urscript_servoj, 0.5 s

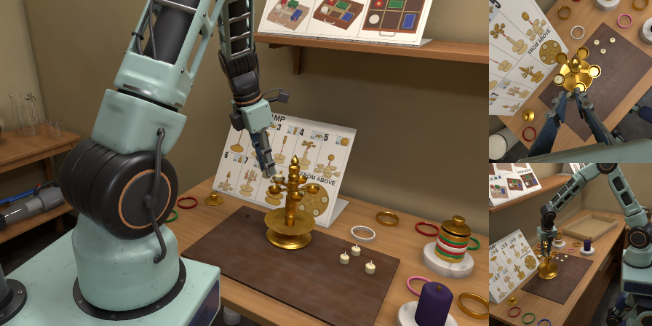R joints 21 28 29 111 -43 41 -97, 542 -39 223, 21 -22 -95, -73 -69 0, 21. Torso joints 409. Base. Camera -314 -284 624, 86 31 -41, 35 -94 2
servoj([0.3587, 0.4839, 0.5034, 1.9311, -0.7565, 0.7142, -1.6864])
rq_move(216)
set_torso([0.409])
set_base([0.000, 0.000, 0.0000])

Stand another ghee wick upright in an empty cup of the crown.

servoj([0.4921, 0.4419, 0.5388, 2.0469, -0.8218, 0.5447, -1.9613])
rq_move(234)
